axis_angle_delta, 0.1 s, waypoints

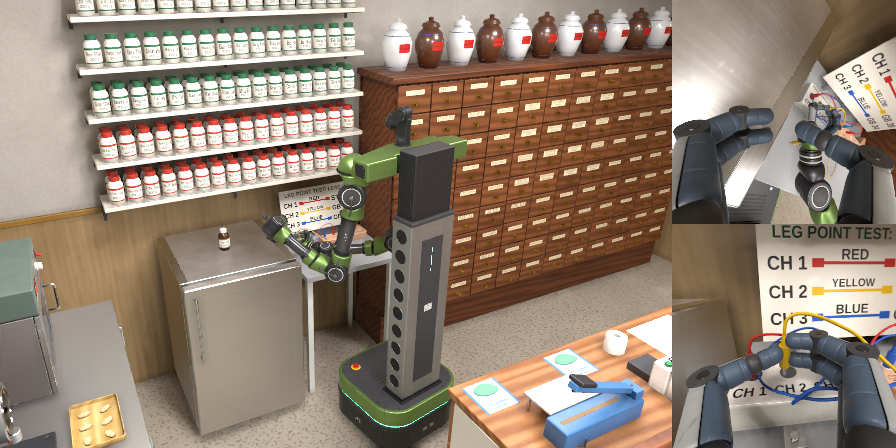R 630 148 98, 96 -26 4, -27 -96 8, 2, tips 0 -9 127, 12 10 130, -12 11 131. L 496 359 214, 65 -24 -73, 26 -83 50, 21, tips 0 20 130, 12 -18 130, -12 -18 131. Base. Camera -1659 1605 1385, 73 -54 -41, -60 -80 0

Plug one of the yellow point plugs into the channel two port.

right position: 1.9 -1.1 -0.1; rotation: -0.43 0.55 -0.72 0.5; gripper: 0.0; thumb: 0.0 1.2 -0.8; index: 0.0 -1.1 -0.7; middle: 0.0 -1.3 -0.8
left position: 0.0 -0.1 0.0; gripper: 2.1; thumb: 0.0 0.0 0.0; index: 0.0 -0.1 0.0; middle: 0.0 0.0 0.0
base: 0.0 0.0 0.0
